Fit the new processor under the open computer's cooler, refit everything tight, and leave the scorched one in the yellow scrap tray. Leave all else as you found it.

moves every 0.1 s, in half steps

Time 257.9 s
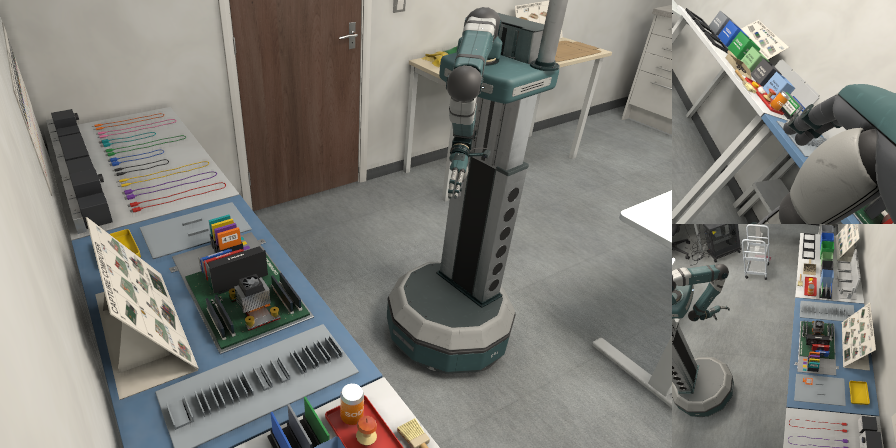C534 R599724622488588454467453418096t515488623i521606624m504606625e591628612

hold
Rm500498500
Ri498500500m500481499
Ri496500500m500456485
Ri495500500m501445462
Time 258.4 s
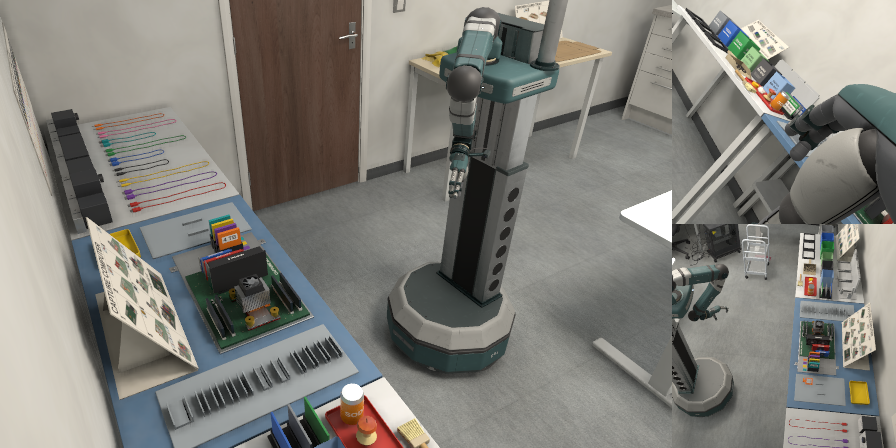C534 R599724622488588454467453418086t515488623i518605624m504573618e591628612

Rm502458456
Ri498500500m502481468
Rm501495486
Rm501499494
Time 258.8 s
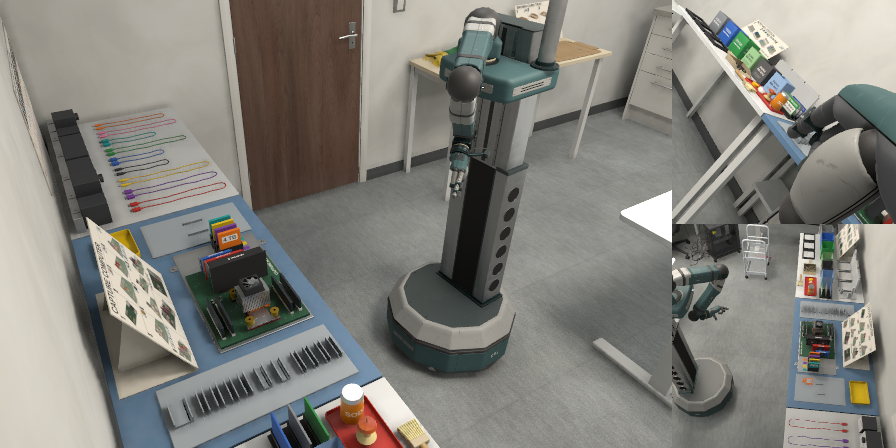C534 R599724622488588454467453418072t515488623i516605624m506543578e591628612

Rt500501500i499499500m500500496
R500496487503498499500t500511501i499489501m500500497
R501488464504496500500t500514501
R501478436507492498500t500515501i500486501m500500499
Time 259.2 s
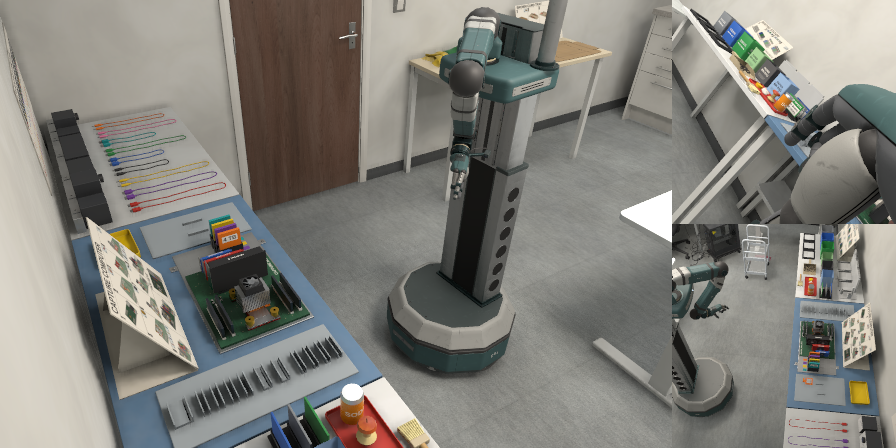C534 R599723619489589455468454417058t515497624i515596625m506543575e592624611

R505470414510490497500t500513500i500487500
R509458403511488498500t500513500i500487500
R514448401513486499500t500513500i500489500
R521436405513486499500t500512500i500488500
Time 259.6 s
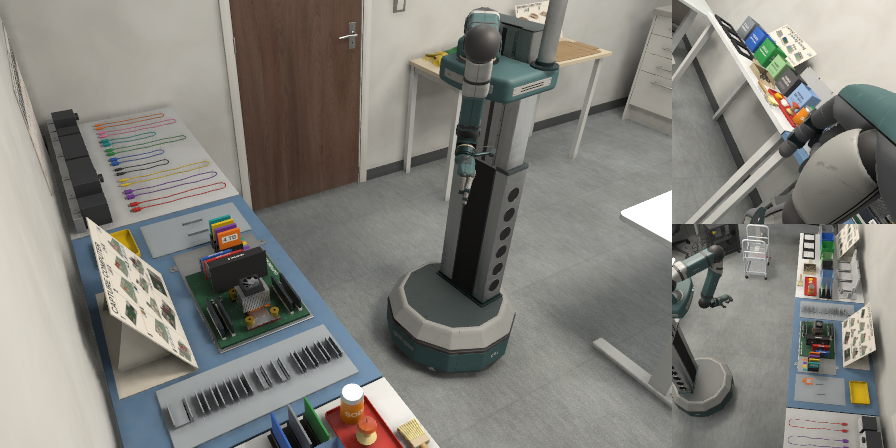C534 R601714598494593463476462411032t515515624i515579625m506543574e598599609

R527428412513486499500t500510500i500488500
R533420423513486499500t500509500i500488500
R539414431513486499500t500509500i501489500
R543408443513486499500t500509500i500495500
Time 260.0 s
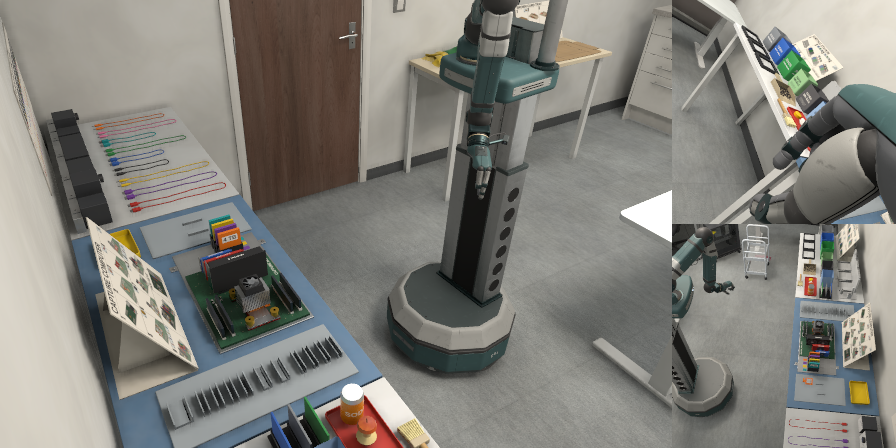C534 R608698583498596471485471405014t515526625i515565626m506543574e607571615

R545404453513486499500t500503500i500496500
R548400464513486500500t500504500
R550398476513486500500t500504499i500494499
R551396489513486500500t501513496i502486496m500500497
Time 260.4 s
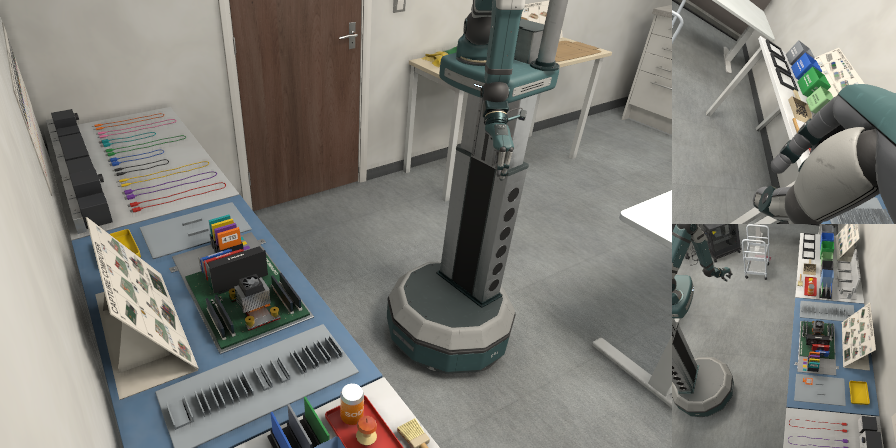C534 R618677577500598480495480402006t515531624i516560625m506543574e615548632

R552396498515486501500t500501500i500501500m500501500
R551396511515486501500i499504501m500500501
R550396521513488500500
R548398531513488500500
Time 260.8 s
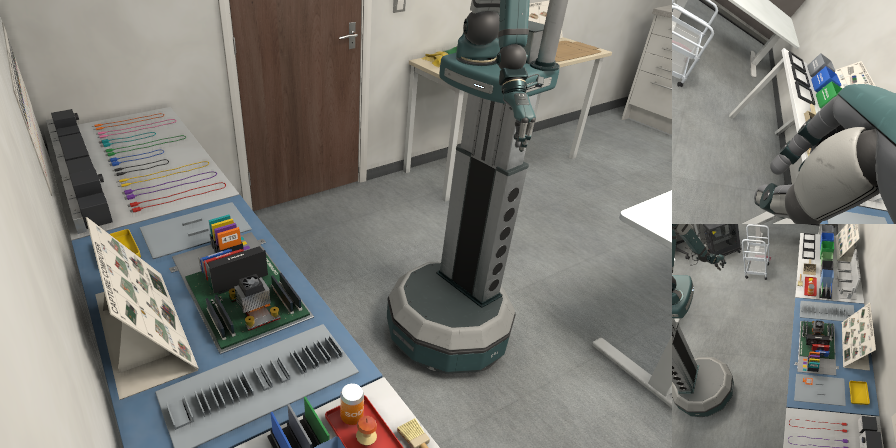C534 R628656580501599489504488401006t515532624i515561625m506544575e620532655

R545402538513488500500i500501500
R541408545512488502500i500501500
R538414553512488502500
R532428551512488502500
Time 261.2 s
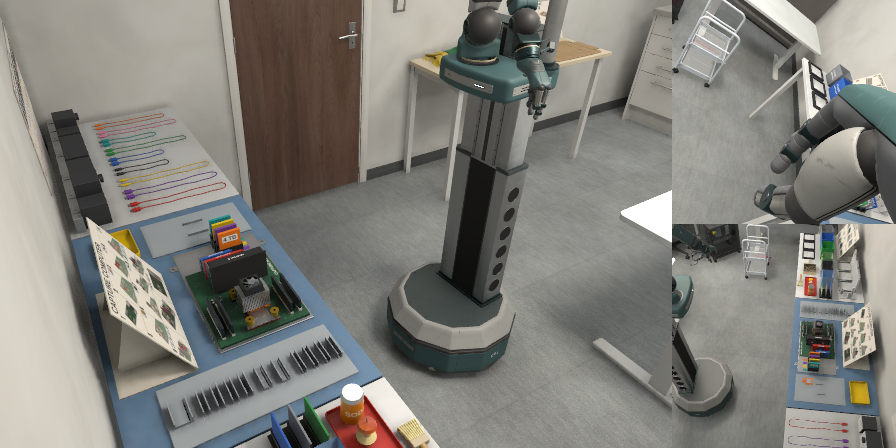C534 R635637590500600496513496401007t515531624i516562625m506544575e619525680

R525444541510492502500
R517466523506496500500
R508486507
hold
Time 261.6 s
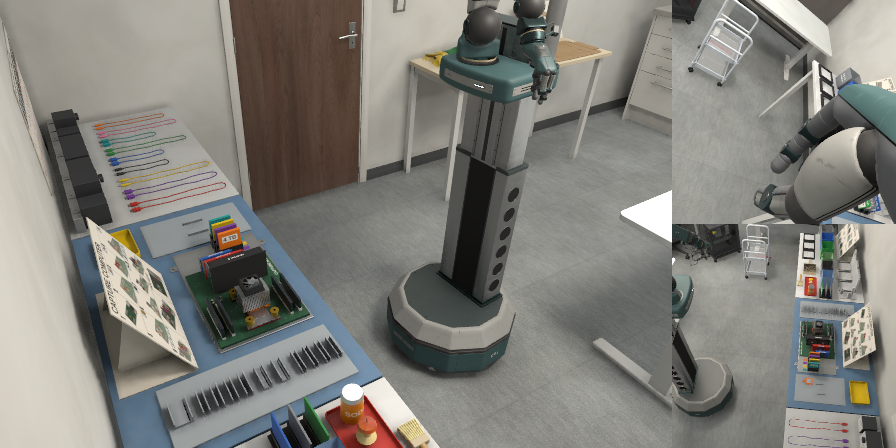C534 R638631594500600500516500401007t515531624i516562625m506544575e618524691

hold
R502500501
R502502501
R500508500e500508500
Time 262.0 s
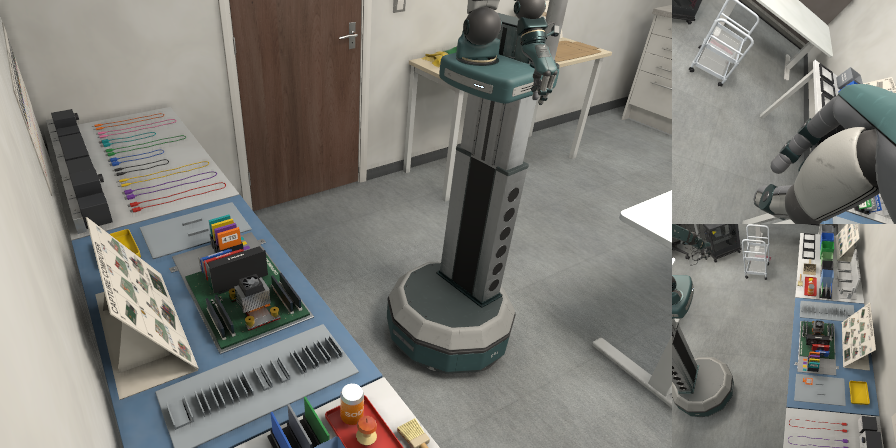C534 R638631594500600500516500401007t515531624i516562625m506544575e618524690

R500516500e500516500
R500524500e499526502
R500530500e499532502
R500538500e499540502
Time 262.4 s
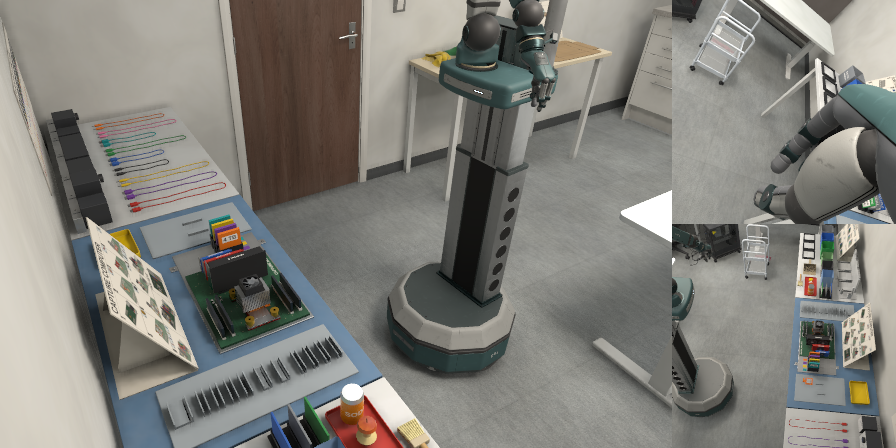C534 R638637594500600500516500401007t515531624i516562625m506544575e618529690

R500544500e500544500
R500552500e501544496
R499556502e501544492
R500550500e501544496
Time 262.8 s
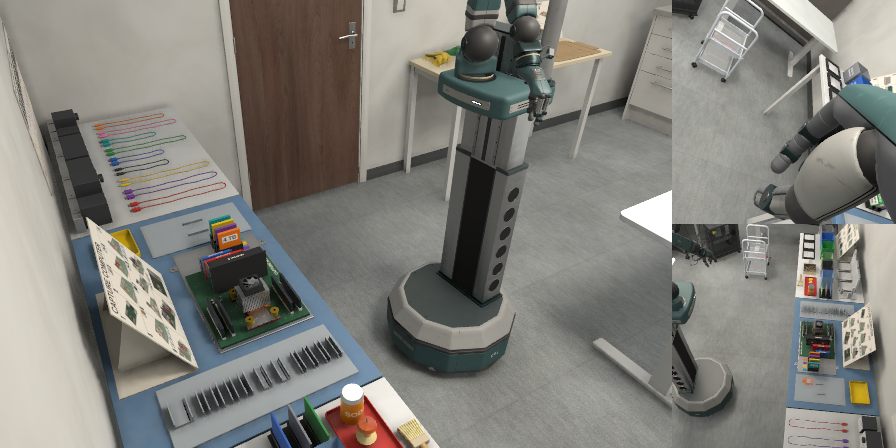C534 R638646594500600500516500401007t515531624i516562625m506544575e618538689

R500546500e500544500
R500542500e500544500
R499544502e500542500
R500542500e500542500
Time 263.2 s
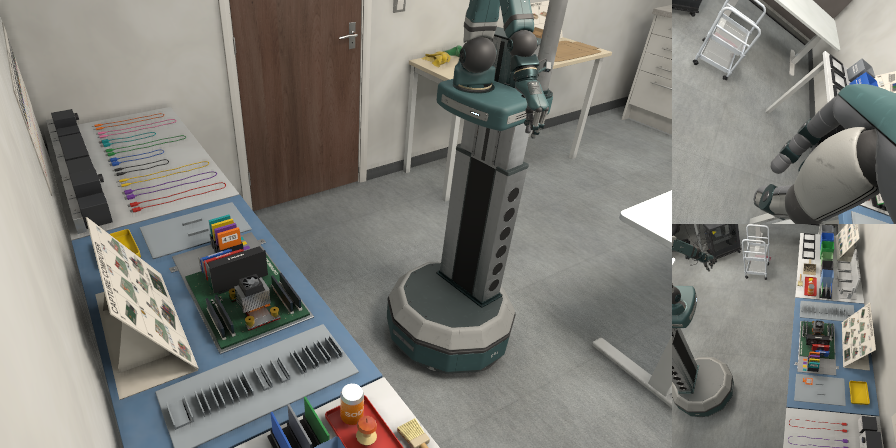C534 R638657594500600500516500401007t515531624i516562625m506544575e618547689

R500542500e500544500
R500540500e499544502
R500544500e500544500
R500544500e500544500
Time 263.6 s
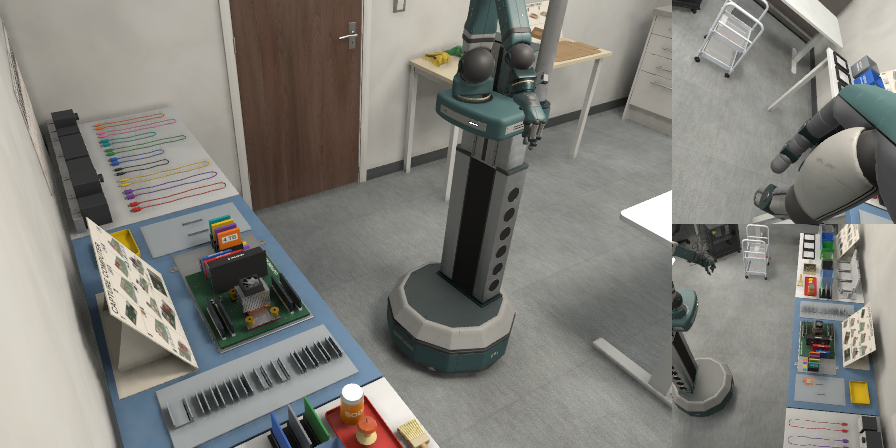C534 R638666594500600500516500401007t515531624i516562625m506544575e618556689

R500542500e499544502
R500544500e500544500
R500544500e500544500
R499546502e500544500
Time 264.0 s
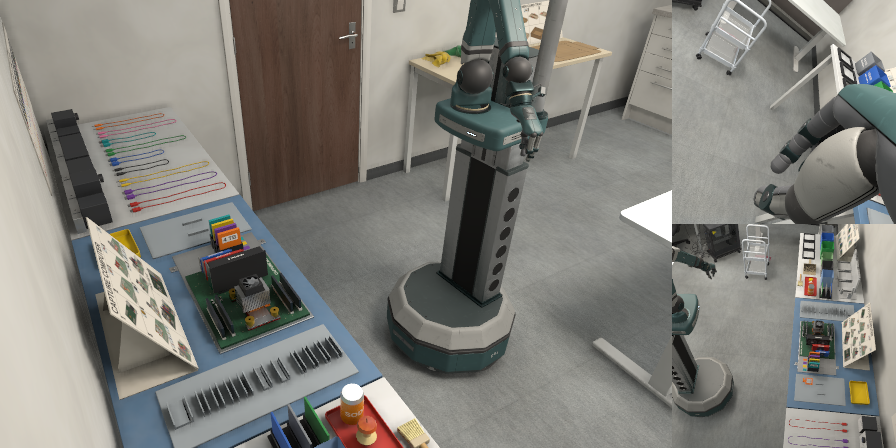C534 R638675594500600500516500401007t515531624i516562625m506544575e618565689

R500544500e499544502
R500544500e500544500
R500542500e500544500
R500542500e499542502
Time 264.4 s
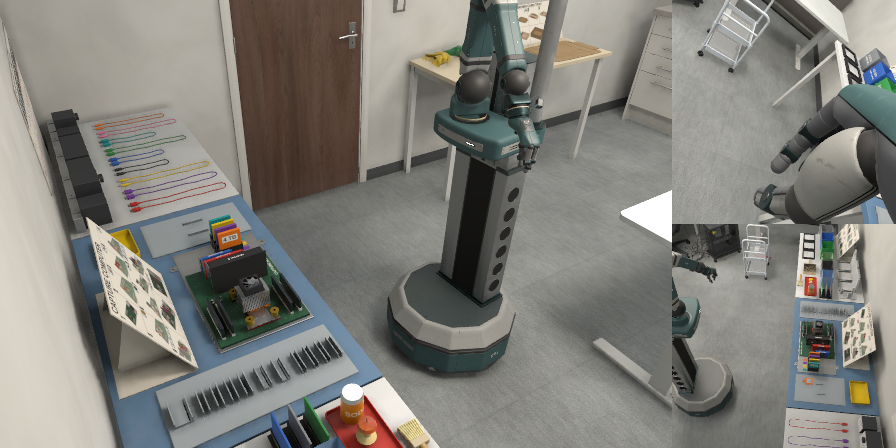C534 R638684594500600500516500401007t515531624i516562625m506544575e618574689

R500542500e500544500
R500544500e500544500
R500544500e500544500
R499544502e500544500
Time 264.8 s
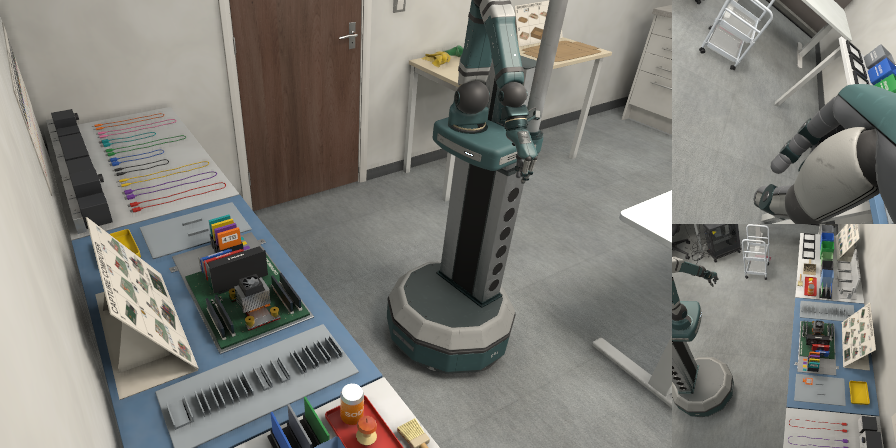C534 R638693594500600500516500401007t515531624i516562625m506544575e618583689

R499542502e499542502
R500540500e499542502
R500542500e500544500
R500544500e500544500
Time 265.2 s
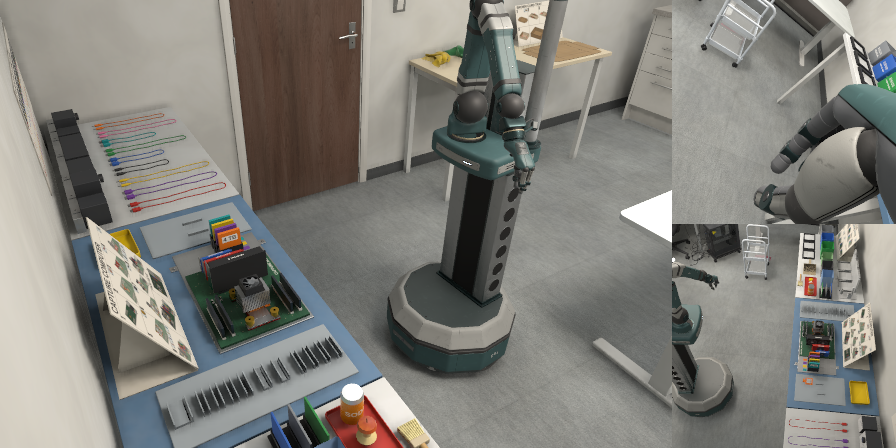C534 R638702594500600500516500401007t515531624i516562625m506544575e618592689

R500544500e500544500
R500542500e500544500
R500540500e499544502
R500536500e500544506
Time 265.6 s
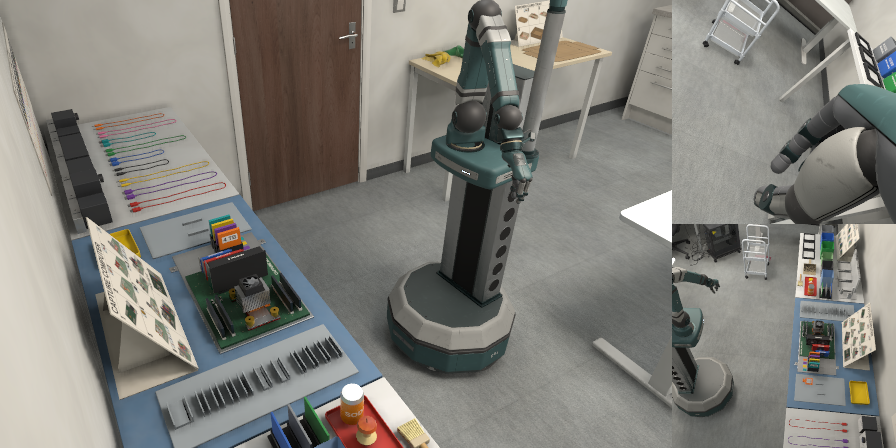C534 R638710594500600500516500401007t515531624i516562625m506544575e618601689

R500530500e498542510
R500522500e500530506
R500514500e499516502
R500508500
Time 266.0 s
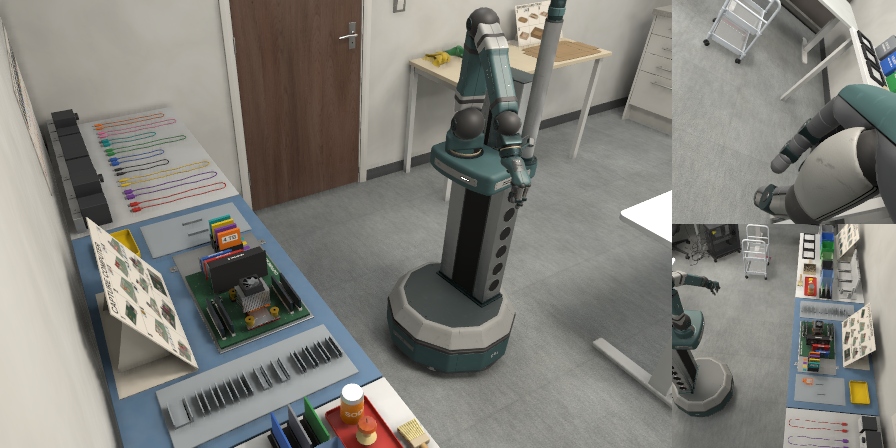C534 R638714594500600500516500401007t515531624i516562625m506544575e618607691

hold
hold
hold
B500500501
B500500508
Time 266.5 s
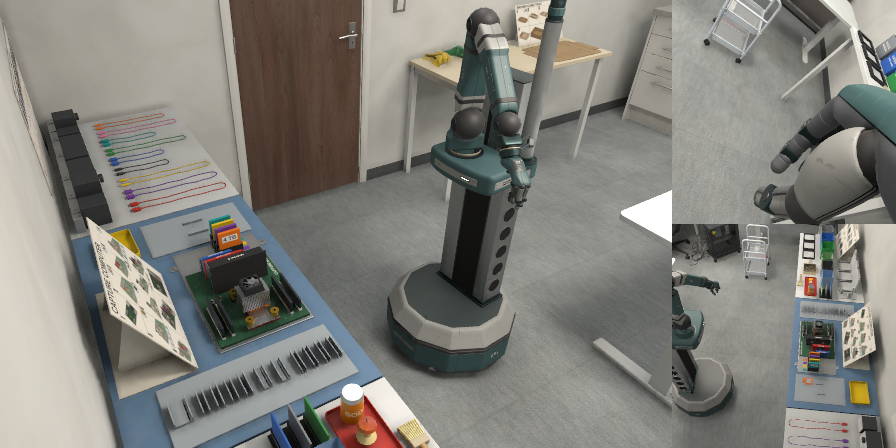C534 R638714594500600500516500401007t515531624i516562625m506544575e618607690

B500500522
R502500501 B500500539
R502500501500498500500 B500500554
R502500501 B500500564
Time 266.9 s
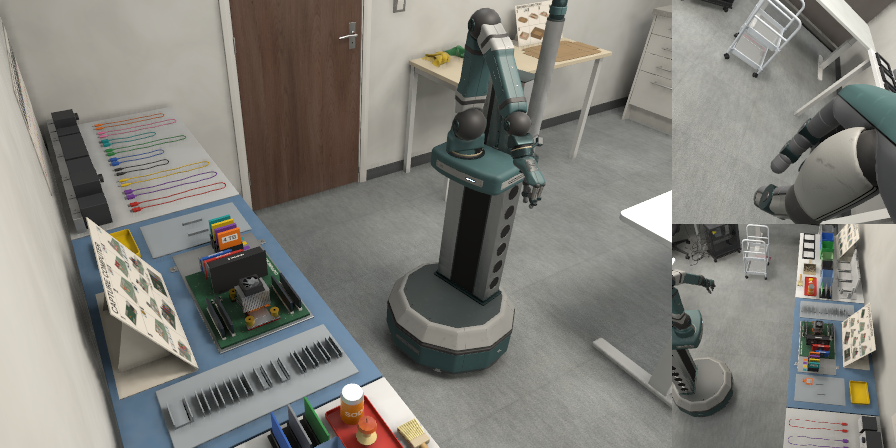C534 R651714596500600500528500404007t515531624i516562625m506544575e619607689

B500500571
B500500574
B500500574
B500500569
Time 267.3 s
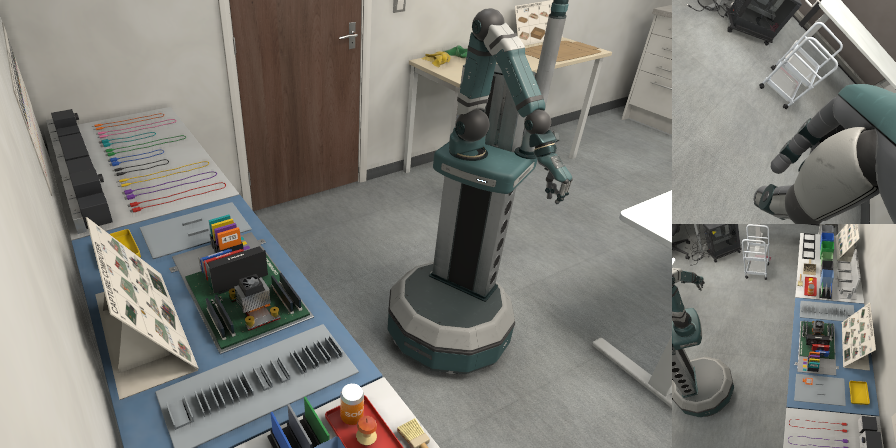C534 R672714602500600500548500412007t515531624i516562625m506544575e621607687

B500500560
B500500547
R500500500500500500500 B500500532
R498500499 B500500516
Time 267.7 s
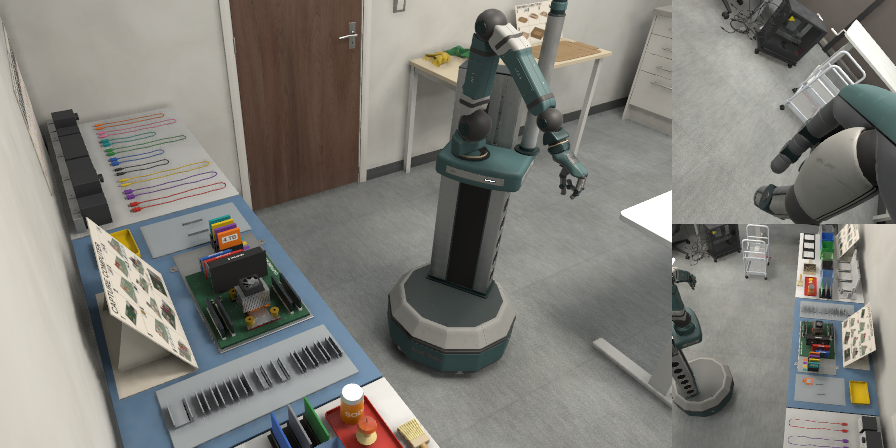C534 R683714608500600500558500419007t515531624i516562625m506544575e623607686

B503500504
B510500499
B518500498
B527500499
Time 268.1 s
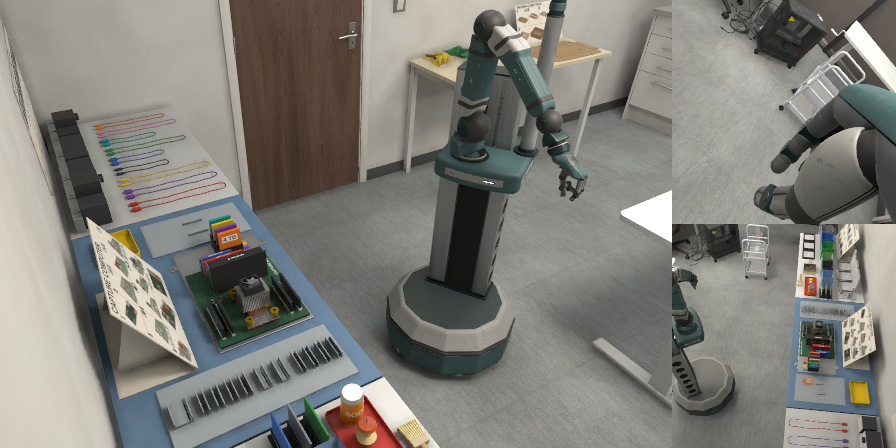C534 R681714604500600500558500419007t515531624i516562625m506544575e622607683

B535500499
B543500500
B549500499
B555500500
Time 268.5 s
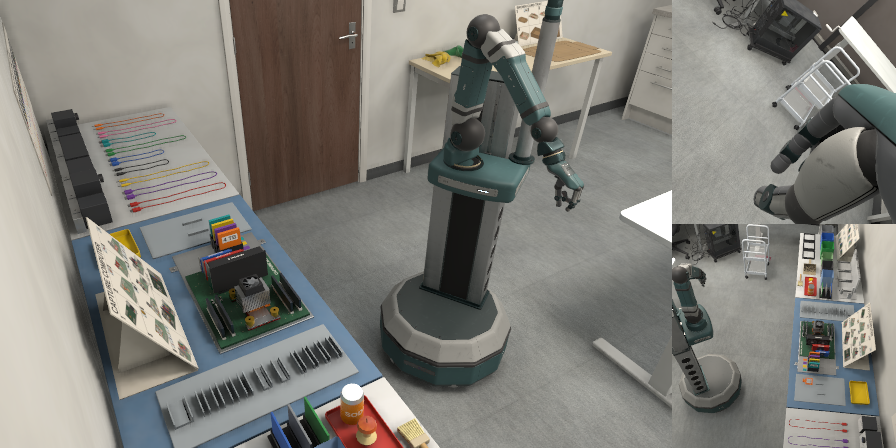C534 R672714588500600500558500418007t515531624i516562625m506544575e613607668

B561500500
B566500500
B570500499
B573500499
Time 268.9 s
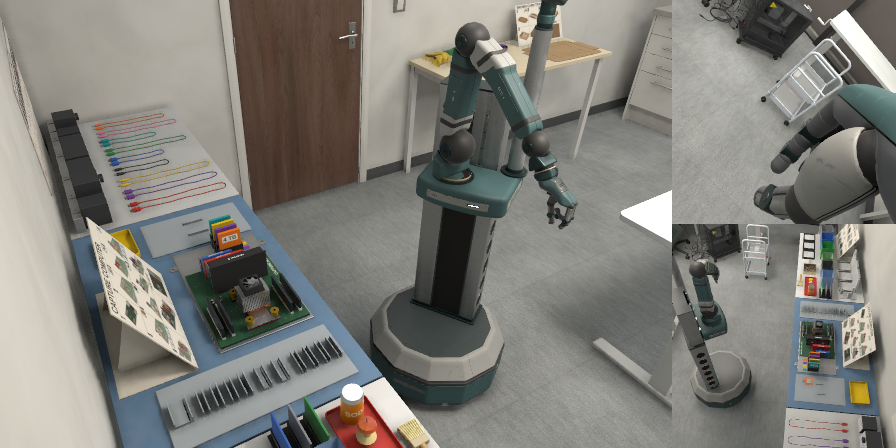C534 R658714564500600500558500418007t515531624i516562625m506544575e600607645

B575500499
B575500500
B575500500
B574500500
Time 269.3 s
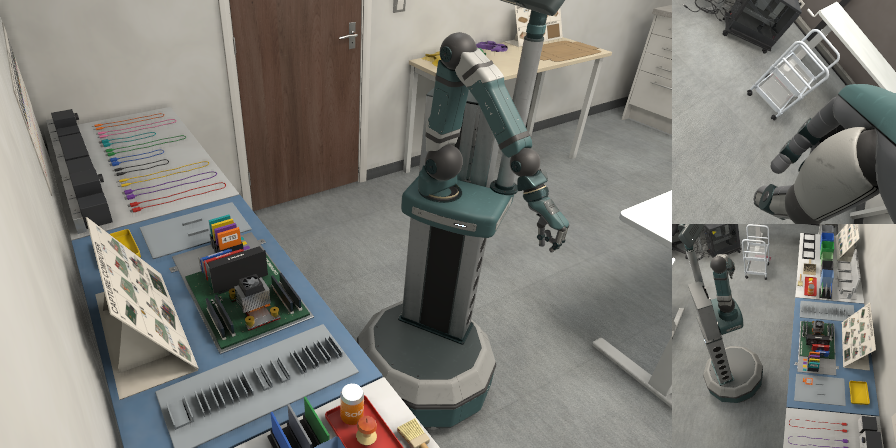C534 R643715537500600500558500418007t515531624i516562625m506544575e585607618

B571500499
B568500499
B564500499
B560500500
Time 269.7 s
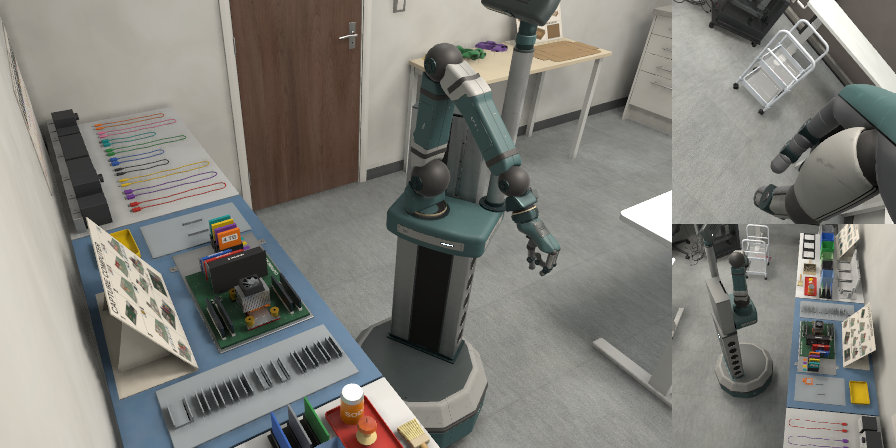C534 R629715513500600500558500418007t515531624i516562625m506544575e571607594

B554500500
B547500500
B540500500
B532500500
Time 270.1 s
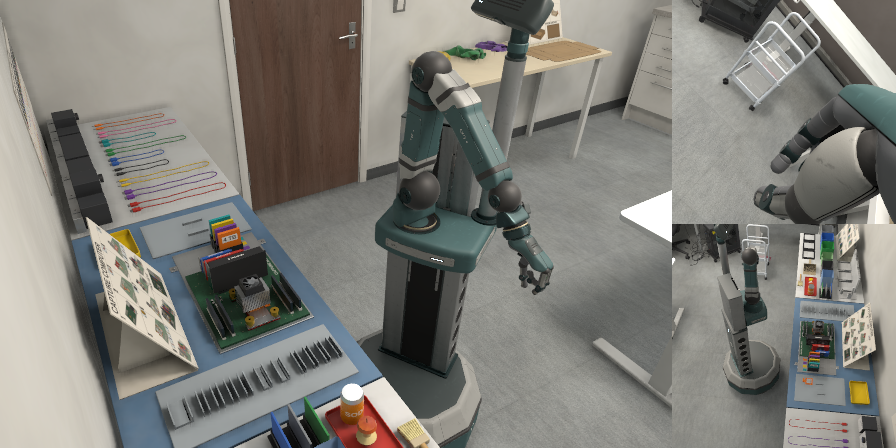C534 R621715498500600500558500418007t515531624i516562625m506544575e561607576

B524500500
B515500500
hold
B501500497
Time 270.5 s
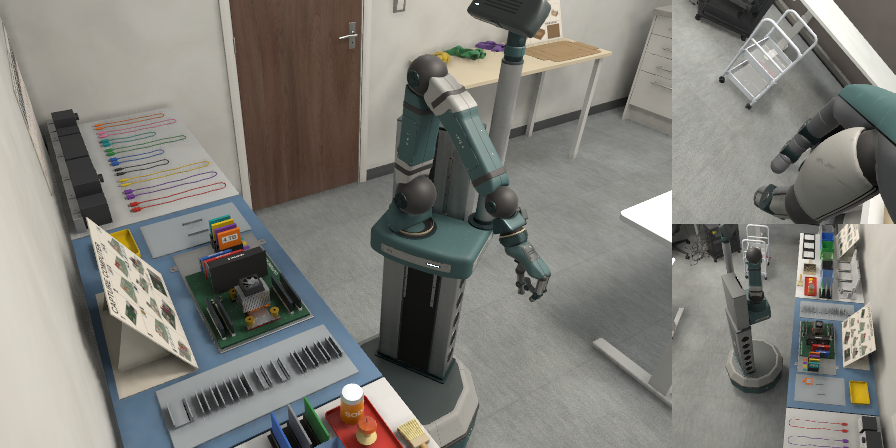C534 R617715492500600500558500418007t515531624i516562625m506544575e558607570

B500500492
R498500499 B500500484
B500500477
B500500471
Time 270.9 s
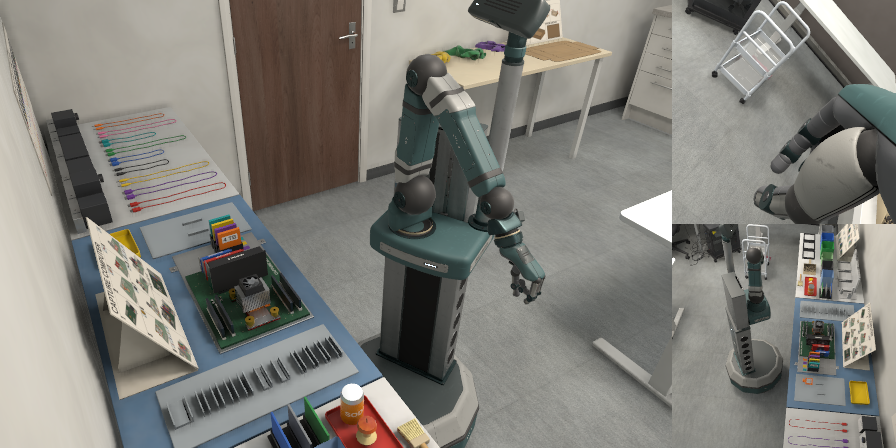C534 R612715490500600500554500416007t515531624i516562625m506544575e557607570

B500500465
R498500499 B500500459
B500500452
B500500447
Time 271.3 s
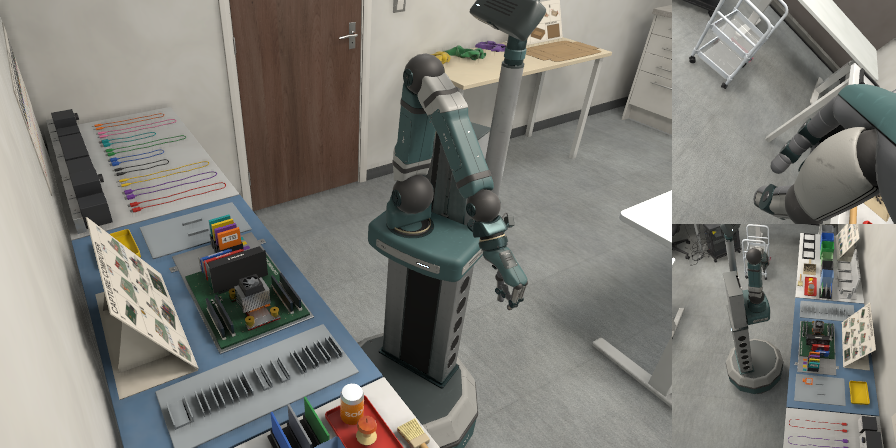C534 R600715484500600500543500410007t515531624i516562625m506544575e556607571

B500500441
R498500499 B500500436
R498500499500502500500 B500500431
B500500428
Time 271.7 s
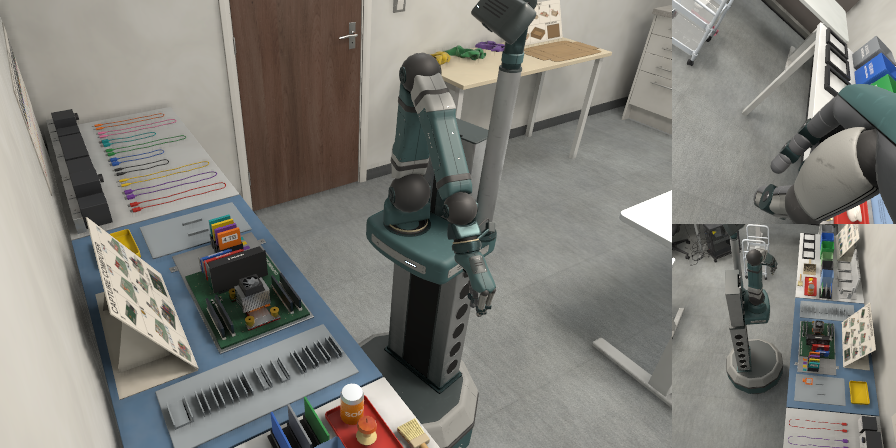C534 R581715479500600500525500403007t515531624i516562625m506544575e554607573

B500500424
B500500420
B500500417
B500500415
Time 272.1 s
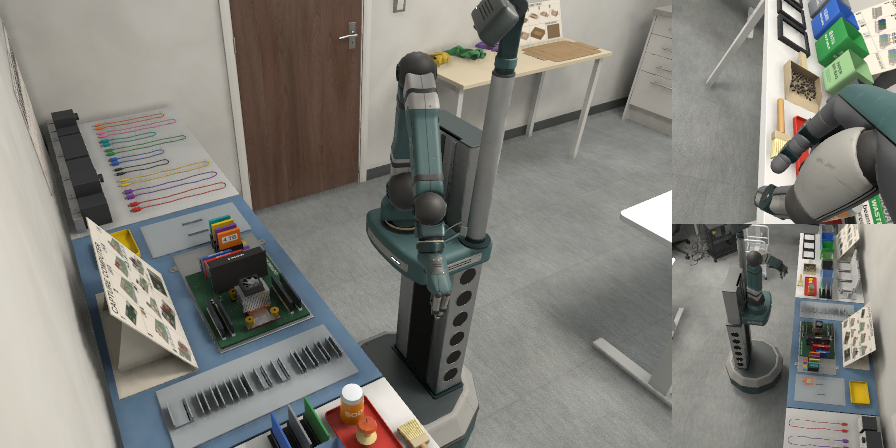C534 R557715478500600500502500400007t515531624i516562625m506544575e552607576

B500500413
B500500411
B500500410
B500500409
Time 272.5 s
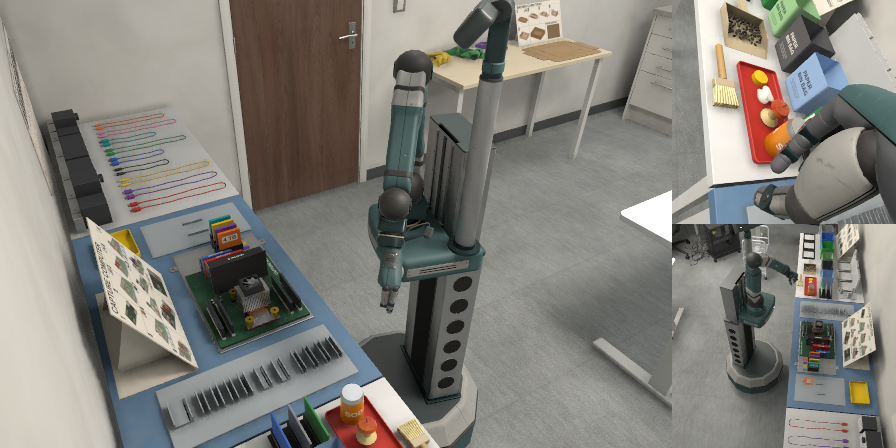C534 R530715484500600500476500403007t515531624i516562625m506544575e550607580

B500500410
B500500410
B500500411
B500500413
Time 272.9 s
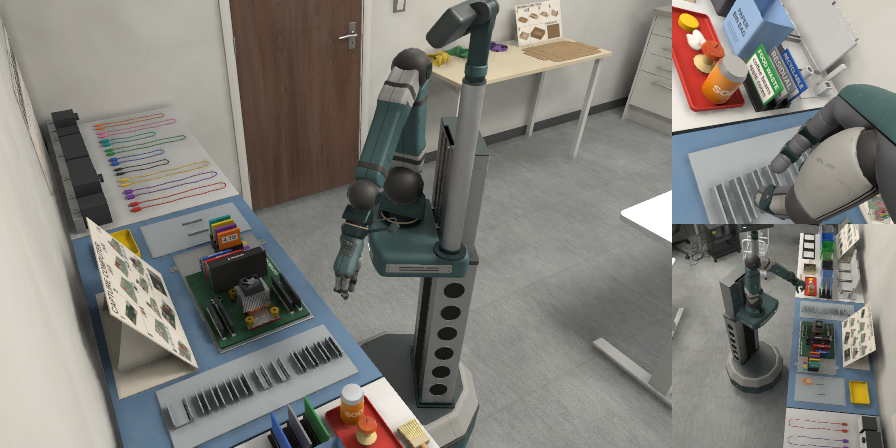C534 R506715496500600500452500412007t515531624i516562625m506544575e550607583

B500500415
B500500418
B500500421
B500500425
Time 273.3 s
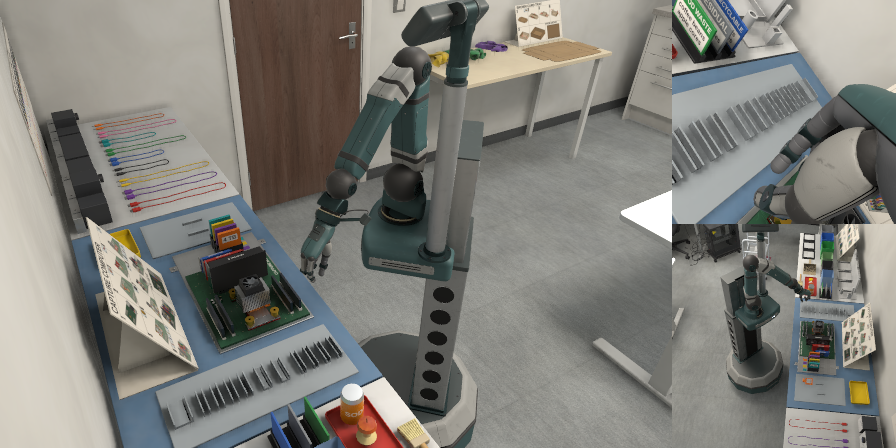C534 R488715512500600500433500425007t515531624i516562625m506544575e550607587

B500500429
B500500434
B500500438
B500500443
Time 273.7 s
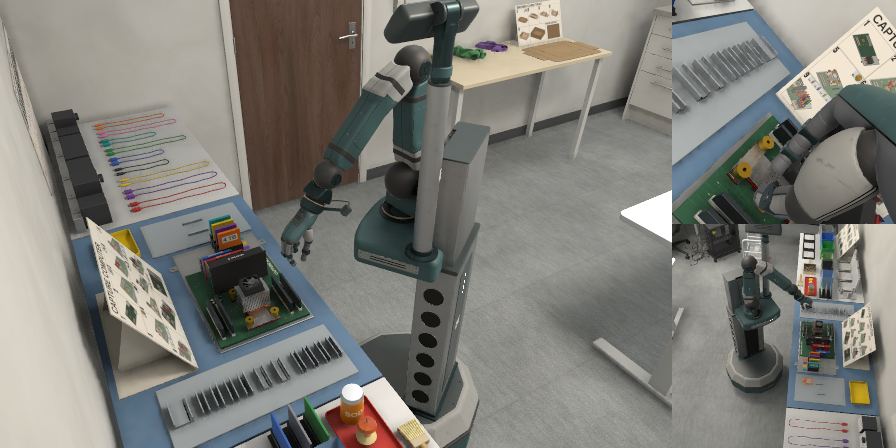C534 R476715527500600500421500439007t515531624i516562625m506544575e551607590

R500500500500500500500 B500500449
B500500455
B500500461
B500500467
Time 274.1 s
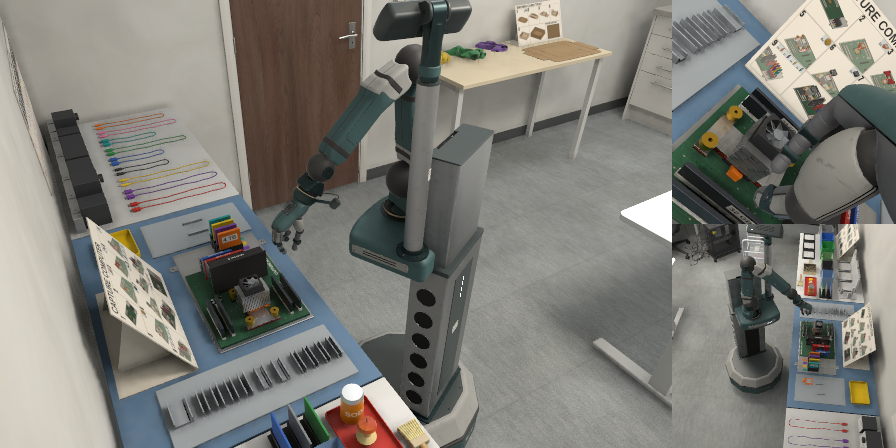C534 R470715538500600500414500449007t515531624i516562625m506544575e552607592

B500500474
B500500480
B500500487
R501500498
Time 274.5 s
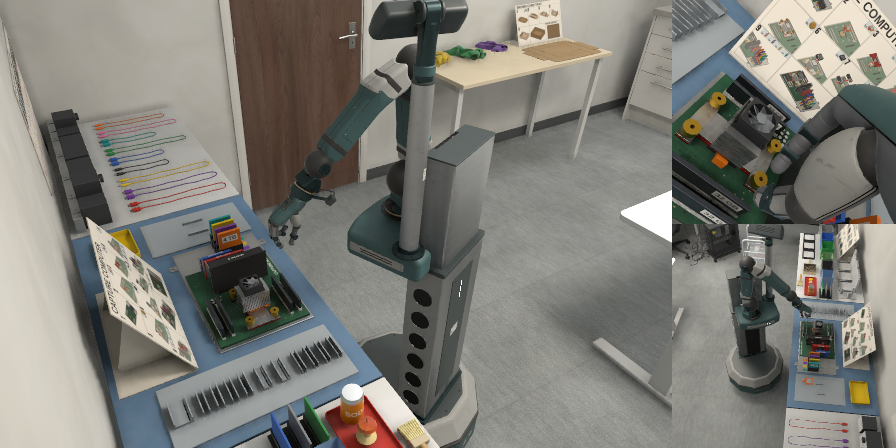C534 R467715544500600500411500454007t515531624i516562625m506544575e552607592

hold
hold
hold
R497520480500494500500
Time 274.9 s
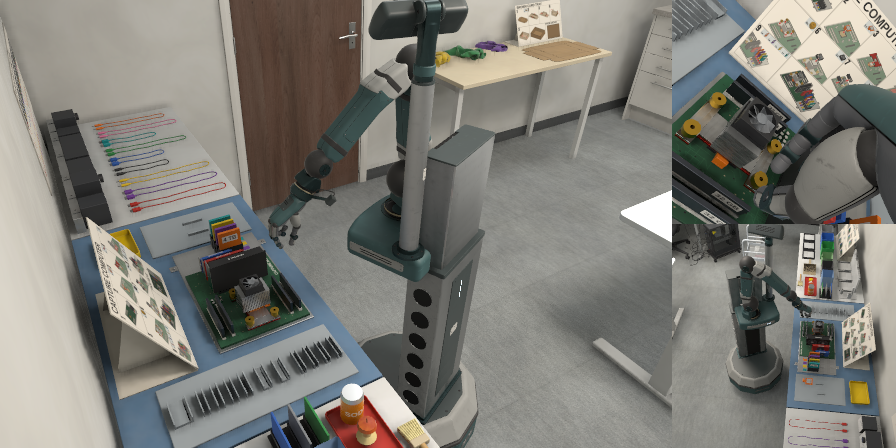C534 R467715543500600500411500454007t515531624i516562625m506544575e552607592

R493542455500490500500
R488562429500486500500
R487572416500482500500
R489578410500482500500
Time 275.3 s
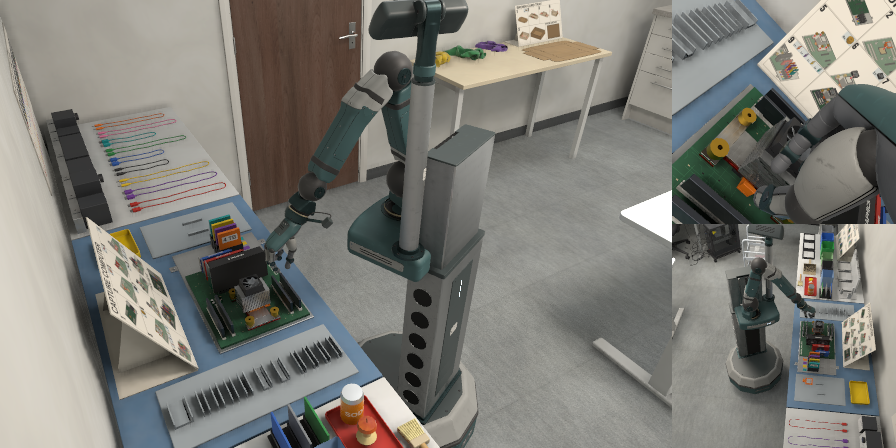C534 R465728529501600501417501444007t515531624i516562625m506544575e538609583

R490582408497484501500
R490584417497486501500
R491584433499488502500
R497574458
